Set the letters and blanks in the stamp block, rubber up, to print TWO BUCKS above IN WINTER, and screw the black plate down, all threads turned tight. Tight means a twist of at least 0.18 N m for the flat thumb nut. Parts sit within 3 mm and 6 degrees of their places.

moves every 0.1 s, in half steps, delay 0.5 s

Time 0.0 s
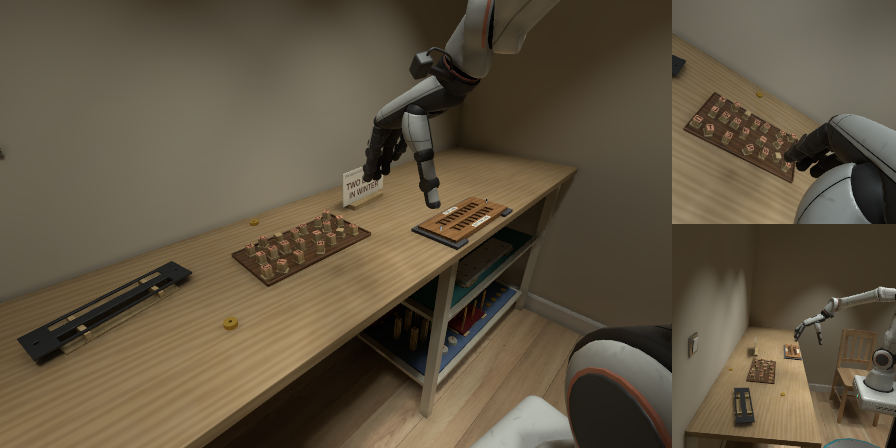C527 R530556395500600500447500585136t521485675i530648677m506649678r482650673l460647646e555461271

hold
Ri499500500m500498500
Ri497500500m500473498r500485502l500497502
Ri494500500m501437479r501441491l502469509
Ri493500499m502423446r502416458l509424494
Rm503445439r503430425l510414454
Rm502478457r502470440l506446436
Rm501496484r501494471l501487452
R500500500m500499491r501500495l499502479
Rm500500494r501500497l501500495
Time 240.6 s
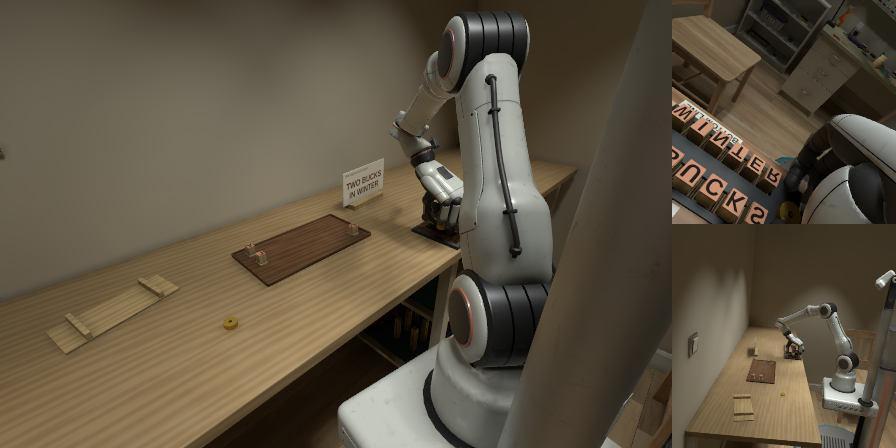C527 R576612453500600499567500426019t524537655i525593656m509562602r486558590l470556581e552502381

R468498488i499497500
R474496490
R507498471i500496499
R540498452i500496499
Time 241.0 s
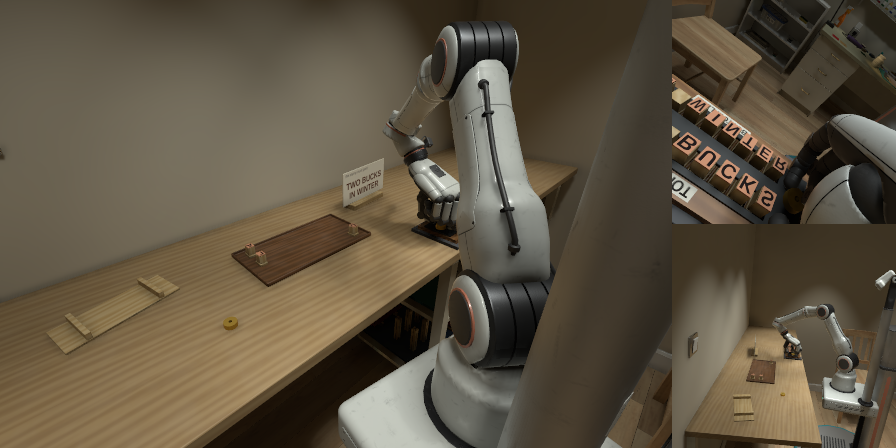C527 R571612456500600499567499426016t525541654i525595656m509562602r486558590l470556581e551504384

R536498471i500499499m500500501r500500501l500500501
R515500505i500501500m500500503r500499502l500500502
R512502523
R519500525
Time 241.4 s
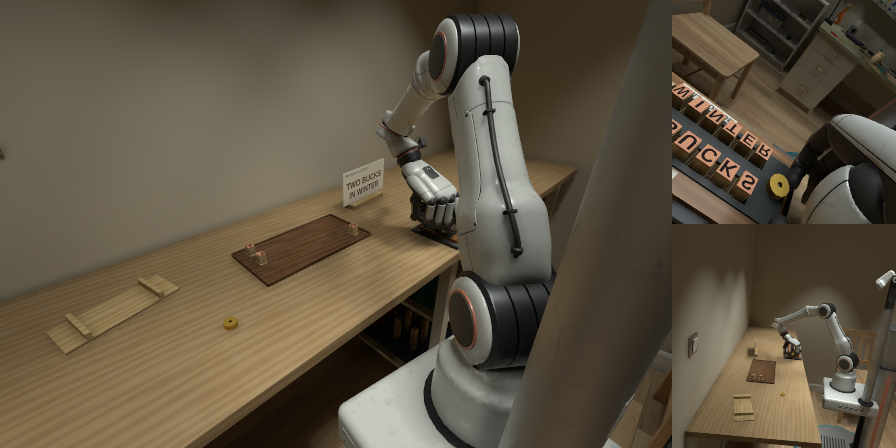C527 R566611453500600499567500426017t524540654i524595657m509562602r486558590l470556581e549503381

R528500519
R525500514t503503500
R499500525t503505500
R472500535
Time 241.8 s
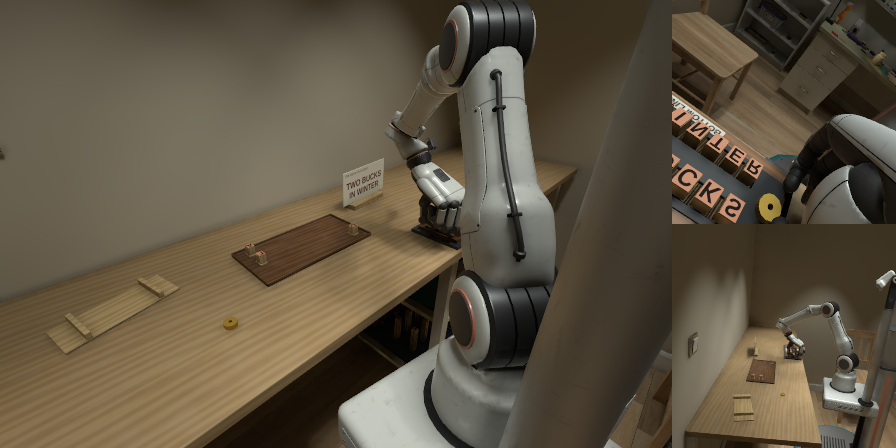C527 R571612448499600500567500426017t523539654i524593656m509562603r486558591l469556582e551500377

R470500516
R481500488t499499500
R479498475
R471498478
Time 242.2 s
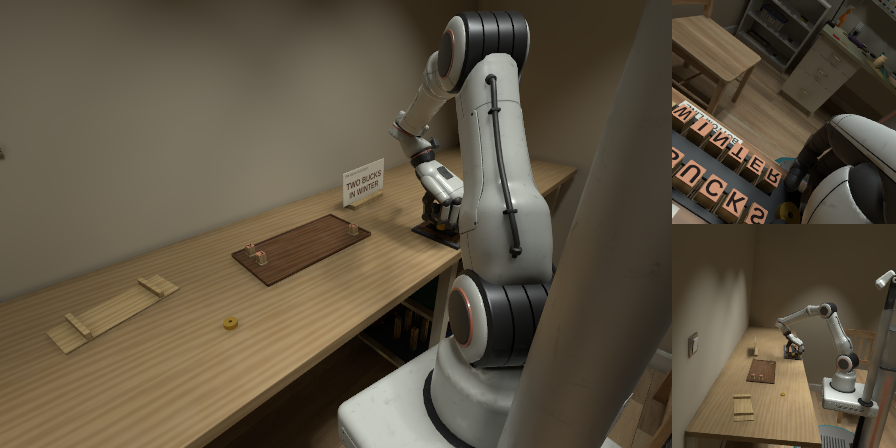C527 R576612453500600499567500426018t524538655i524594656m509562604r486557592l469556583e552503382

R469498486i500497500
R476496490
R507498471i500495499
R538498451
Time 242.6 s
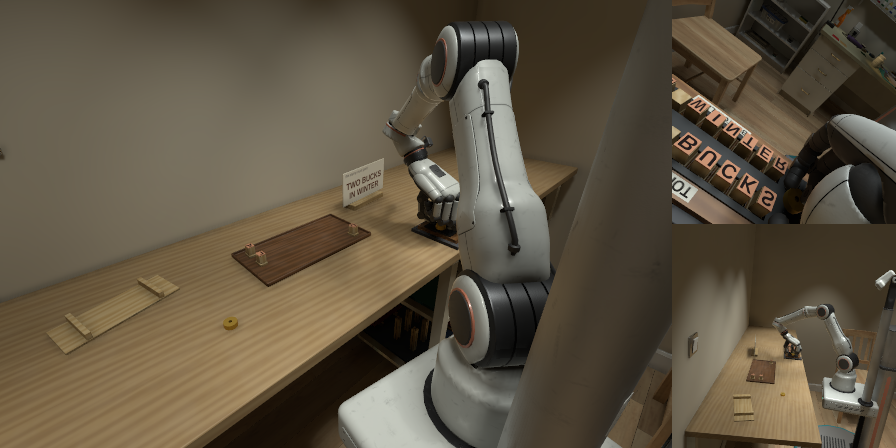C527 R571612455500600499567499426016t525541655i524595656m509562605r486557592l469556583e550504383

R537498470i500499500r500500501l501499501
R517500505i500501500
R511502524
R519502527
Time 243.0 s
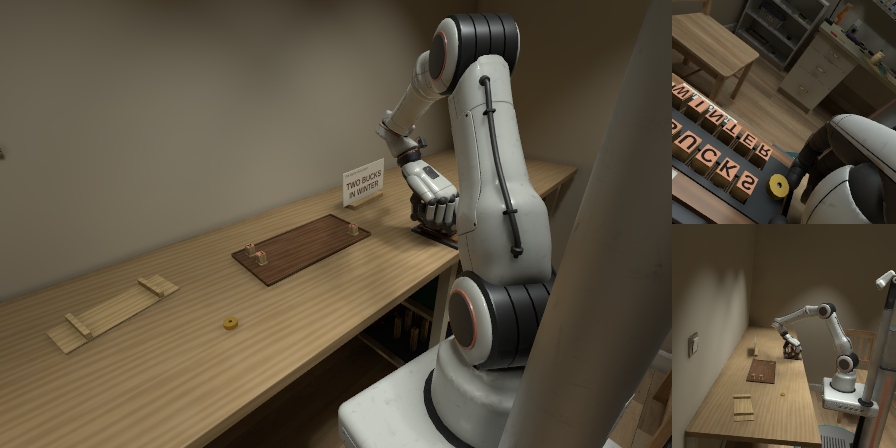C527 R566611453500600499567500426017t524540655i524595657m509562605r486557592l469556583e549503381

R526500518t503501499
R525500514t504503499
R500500525
R473500533t502505499
